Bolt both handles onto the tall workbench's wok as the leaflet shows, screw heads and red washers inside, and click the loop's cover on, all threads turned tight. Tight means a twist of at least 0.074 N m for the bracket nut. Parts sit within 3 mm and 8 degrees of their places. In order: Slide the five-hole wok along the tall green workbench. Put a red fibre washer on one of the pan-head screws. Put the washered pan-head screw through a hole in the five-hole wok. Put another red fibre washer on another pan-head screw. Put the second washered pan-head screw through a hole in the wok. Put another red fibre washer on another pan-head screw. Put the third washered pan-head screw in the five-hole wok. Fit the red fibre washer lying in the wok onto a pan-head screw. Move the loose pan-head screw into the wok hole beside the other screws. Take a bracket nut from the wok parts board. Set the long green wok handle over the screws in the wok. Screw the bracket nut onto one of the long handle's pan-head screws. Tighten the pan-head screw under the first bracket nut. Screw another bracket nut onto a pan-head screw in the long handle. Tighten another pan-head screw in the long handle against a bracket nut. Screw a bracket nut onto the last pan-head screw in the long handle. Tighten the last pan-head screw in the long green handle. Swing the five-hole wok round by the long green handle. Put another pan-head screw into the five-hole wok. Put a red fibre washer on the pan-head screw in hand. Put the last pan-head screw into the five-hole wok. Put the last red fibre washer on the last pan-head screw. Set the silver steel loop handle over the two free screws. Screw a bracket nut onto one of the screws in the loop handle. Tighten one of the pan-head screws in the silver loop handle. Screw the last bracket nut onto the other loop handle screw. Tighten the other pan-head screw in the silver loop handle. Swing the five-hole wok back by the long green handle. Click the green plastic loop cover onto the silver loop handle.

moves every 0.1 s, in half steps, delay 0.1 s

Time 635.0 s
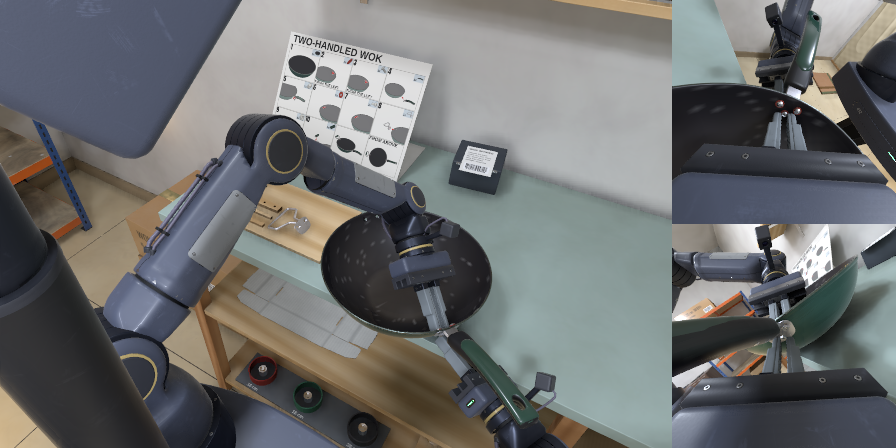C542 R542670367451490587574549547007e596623264 L541669370526555420415474454008e471589389

R495496507514512465500 L504504491517520456500
R493496507510508476500 L502504489511514470500
R493494507503502491500
R491494506496494511500
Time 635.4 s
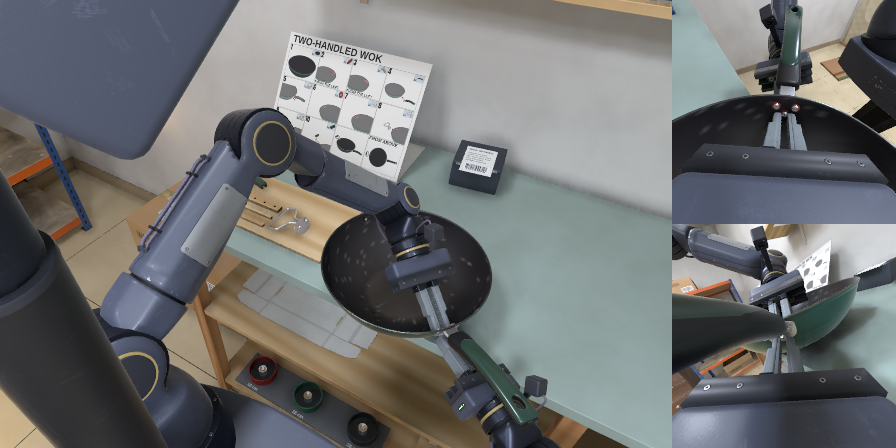C542 R542670367456493589585530544007e595626259 L542669370531555423407500462008e467588391

R491494506491488528500
R491494506488486535500 L500502490502500500500
R491492506488486535500
R491494506492490524500
